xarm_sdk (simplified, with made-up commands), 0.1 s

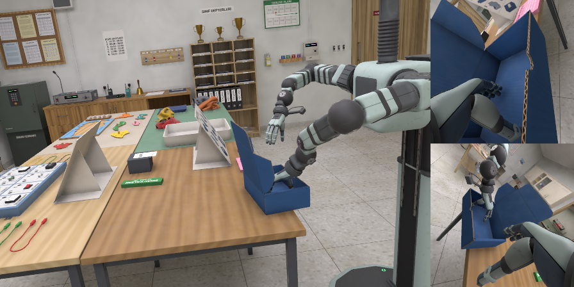R 400 -212 947, 10 12 -99, 63 76 16, 81, tips 12 -10 103, 18 90 104, 3 90 105, -11 90 102. L 455 14 803, 2 -1 -100, -80 59 -3, 80, tips 12 6 103, 17 -89 104, 5 -83 106, -10 -90 102. Base. Camera 747 1166 1355, -6 -96 -27, -99 9 -10
right.set_servo_cartesian([399.9, -211.6, 946.5, 170.9, 0.0, 140.5])
right.set_gripper_position(850)
right.move_thumb(12.5, -10.3, 103.3)
right.move_index(17.6, 89.7, 104.0)
right.move_middle(3.4, 89.6, 105.1)
right.move_ring(-10.5, 90.5, 101.9)
left.set_servo_cartesian([455.0, 14.1, 803.0, -178.4, 0.3, -126.5])
left.set_gripper_position(846)
left.move_thumb(12.4, 6.5, 103.2)
left.move_index(17.5, -89.4, 104.0)
left.move_middle(5.0, -83.4, 106.4)
left.move_ring(-10.4, -90.2, 102.4)
base.move(0.0, 0.0, 0.0)

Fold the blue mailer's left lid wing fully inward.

right.set_servo_cartesian([399.2, -211.4, 947.1, 170.8, 0.0, 140.5])
right.move_thumb(13.0, -10.3, 103.5)
right.move_index(18.1, 90.0, 104.2)
right.move_middle(3.4, 89.4, 105.2)
right.move_ring(-10.4, 90.4, 102.0)
left.set_servo_cartesian([453.0, 16.1, 860.2, -178.1, 0.0, -126.0])
left.set_gripper_position(850)
left.move_thumb(12.4, 8.5, 103.2)
left.move_index(17.5, -89.6, 104.5)
left.move_middle(4.0, -86.4, 105.4)
